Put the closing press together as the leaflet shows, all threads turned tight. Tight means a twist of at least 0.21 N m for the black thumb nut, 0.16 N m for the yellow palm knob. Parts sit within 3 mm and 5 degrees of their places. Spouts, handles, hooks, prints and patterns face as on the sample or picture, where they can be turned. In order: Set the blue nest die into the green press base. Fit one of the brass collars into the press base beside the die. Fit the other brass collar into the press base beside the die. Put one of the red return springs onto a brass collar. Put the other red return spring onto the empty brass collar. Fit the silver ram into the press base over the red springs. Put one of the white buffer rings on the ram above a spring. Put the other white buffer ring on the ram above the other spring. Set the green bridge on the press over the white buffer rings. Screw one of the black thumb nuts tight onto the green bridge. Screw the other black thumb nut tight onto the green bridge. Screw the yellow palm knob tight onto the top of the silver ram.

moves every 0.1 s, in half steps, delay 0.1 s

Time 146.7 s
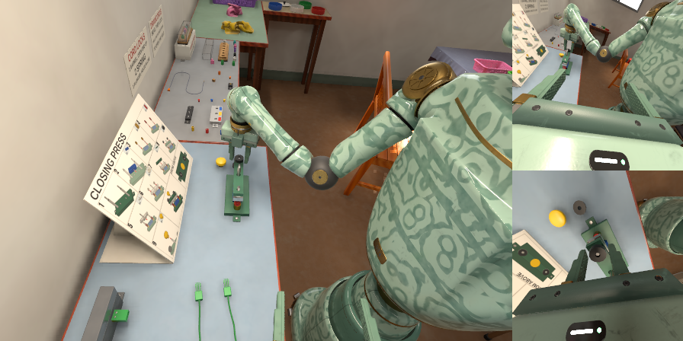C544 R501656421500600499600500496038e557628385 L535605292510518598599489492110e593628227

R500500500499384502500e502502501
R502500501500386500500e502502501
R500500500502386501500e501500498
R500498500500386500500e503500499
R501498498500410500500
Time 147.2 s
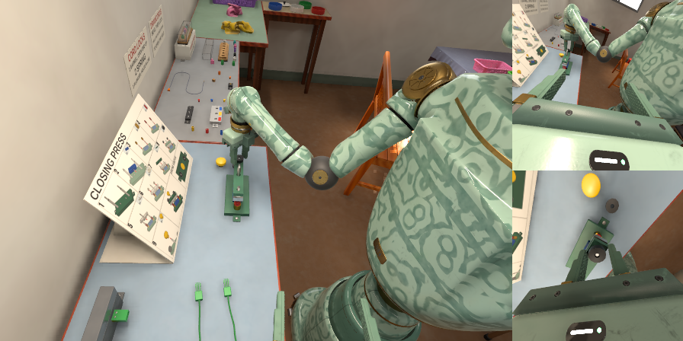C544 R501656421500600499554501584038e557628385 L535605292510518598599489492110e593628227

R502498501500454500500
hold
R500500500
R500500500500500500483
hold
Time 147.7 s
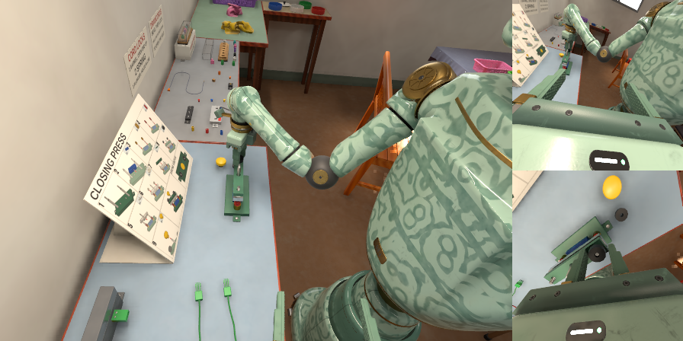C544 R501656421500600499536501593033e558628386 L535605292510518598599489492110e593628228

hold
hold
R502498501500522500500
R502498501500562500500
R502498501500592500490
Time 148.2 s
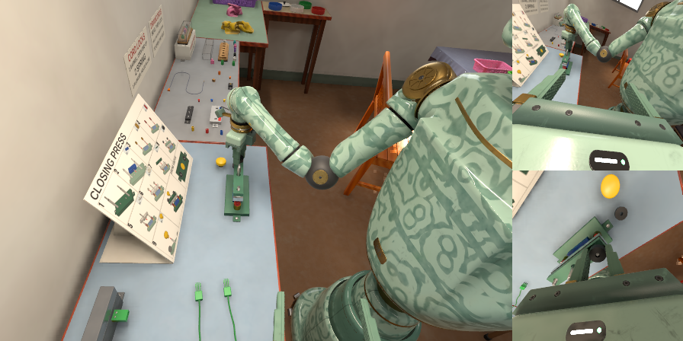C544 R501656421499600499553501585029e557628384 L535605292510518598599489492110e593628228

R502498501500602500500
R502498501500604500500
R503500499500604500500
R503500499500604500500
R503500499498604499500
